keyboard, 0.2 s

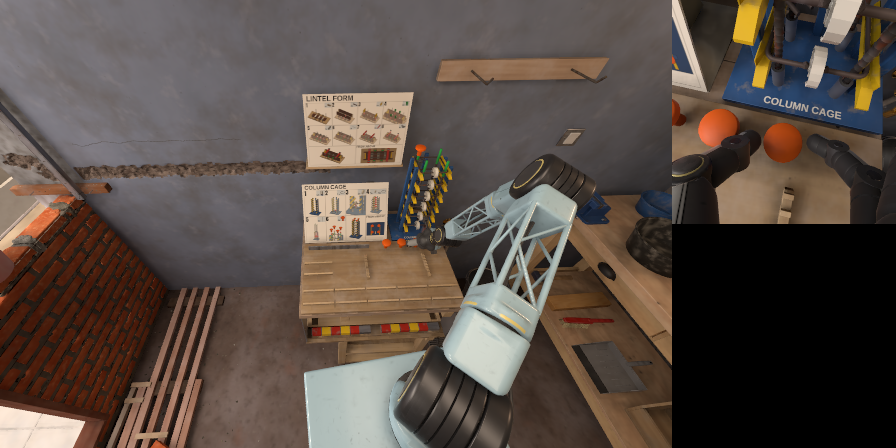R 402 1022 817, -12 82 56, 98 0 22, 52, tips 0 -38 176, 30 125 157, 0 37 178, -30 124 157. Base. Camera 1078, 0 74 67, 100 0 0

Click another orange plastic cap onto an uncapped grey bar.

> x2 thumb 0 2 0 middle 0 -3 0
